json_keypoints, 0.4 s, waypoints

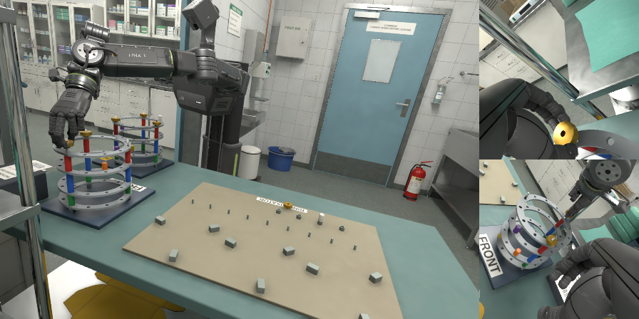R 558 53 259, 0 0 -100, 62 78 0, 30, tips 13 18 105, 20 61 105, 5 61 105, -8 34 55, -18 33 50. L 721 294 193, 0 -1 -100, -71 -70 1, 20, tips 13 -23 104, 20 -55 105, 6 -56 105, -8 -36 47, -18 -35 43. Base. Camera 925 946 400, -74 -58 -33, -65 75 13
{"right": {"points": [557.9, 53.8, 379.2, 542.4, 34.1, 259.3, 573.3, 72.9, 259.1], "thumb": [12.8, 18.5, 104.9], "index": [20.3, 60.6, 105.2], "middle": [5.0, 60.7, 105.4], "ring": [-8.3, 34.0, 55.2], "little": [-17.5, 32.5, 49.6]}, "left": {"points": [720.8, 294.9, 313.4, 706.8, 279.5, 193.5, 735.1, 307.6, 193.2], "thumb": [12.6, -23.0, 103.9], "index": [19.9, -55.4, 105.2], "middle": [6.0, -55.7, 105.2], "ring": [-8.4, -36.2, 46.8], "little": [-18.1, -34.8, 42.6]}, "base": [0.0, 0.0, 0.000]}

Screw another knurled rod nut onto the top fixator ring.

{"right": {"points": [557.8, 53.9, 379.3, 542.3, 34.1, 259.3, 573.3, 72.9, 259.2], "thumb": [12.9, 18.4, 105.0], "index": [20.3, 60.2, 105.2], "middle": [4.9, 60.8, 105.4], "ring": [-8.4, 34.0, 54.5], "little": [-17.2, 32.6, 49.6]}, "left": {"points": [721.5, 295.3, 305.9, 712.5, 285.2, 186.0, 730.6, 302.7, 185.8], "thumb": [13.8, -33.6, 101.5], "index": [19.2, -49.8, 103.4], "middle": [5.8, -50.2, 103.5], "ring": [-8.6, -35.7, 46.4], "little": [-17.6, -34.4, 42.9]}}
